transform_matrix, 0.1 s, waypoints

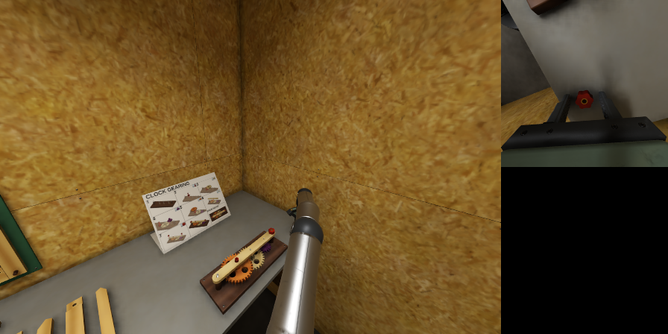R 328 -657 14, 0 0 -100, 96 -29 0, 54. Base. Camera -2 83 671, 66 -67 -34, -72 -70 0
matrix: 0.288 0.957 0.001 0.328 0.957 -0.288 -0.002 -0.657 -0.002 0.002 -1.000 0.014; gripper: 0.054
base: 0.000 0.000 0.000

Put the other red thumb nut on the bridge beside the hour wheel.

matrix: 0.291 0.957 -0.007 0.328 0.957 -0.291 0.000 -0.657 -0.002 -0.007 -1.000 0.014; gripper: 0.014
